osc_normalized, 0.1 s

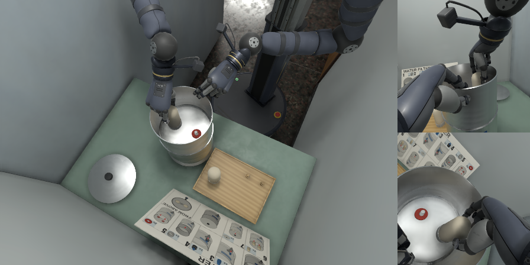R 575 54 289, 0 0 -100, 85 53 0, 28, tips 15 16 124, 16 75 125, 7 44 65, -9 41 57, -21 40 52. L 459 70 304, 65 -30 -70, -74 -47 -48, 0, tips 14 -39 124, 22 -54 126, 7 -53 125, -10 -43 56, -22 -42 51. Base. Camera 690 396 995, -18 -30 -94, -75 66 -6

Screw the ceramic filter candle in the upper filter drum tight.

[-0.008, -0.003, -0.004, 0.003, 0.010, -0.294, 0.72, 0.000, 0.000, 0.000, 0.000, 0.000, 0.000, 0.000, 0.007, -0.009, -0.006, 0.005, -0.002, 0.000, 0.000, 0.000, 0.000, 0.000, 0.000, 0.000, 0.000, 0.000, 1.00, 0.000, 0.000, 0.000, 0.000, 0.000, 0.000, 0.000, 0.000, 0.000, 0.000, 0.000, 0.000, 0.000, 0.000, 0.000, 0.000, 0.000, 0.000]
